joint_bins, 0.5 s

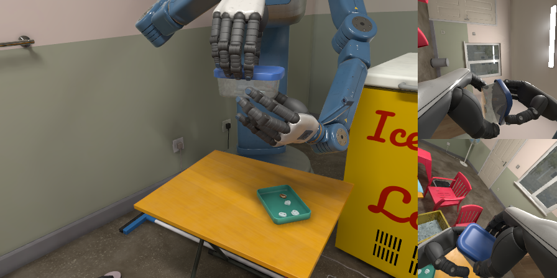R joints 55 23 -51 97 22 -98 59, 835 -120 972, 1 -4 -100, 97 -25 2, 87, tips 21 8 176, 30 117 178, 6 116 178, -17 116 173, -39 114 155. L joints 49 5 -79 31 31 68 144, 828 -102 916, -22 -75 62, -96 28 0, 112, tips 16 -8 177, 31 -139 180, 5 -146 181, -18 -75 171, -48 -101 160. Torso joints 399. Camera 1567 -163 1105, -92 -8 -39, -6 100 -6

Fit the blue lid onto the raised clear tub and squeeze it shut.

128 138 130 136 134 127 127 135 128 128 128 128 128 128 128 128 128 128 128 128 128 128 128 128 128 128 128 128 128 128 203 128 127 128 128 125 127 128 131 126 128 128 128 128 128 128 128
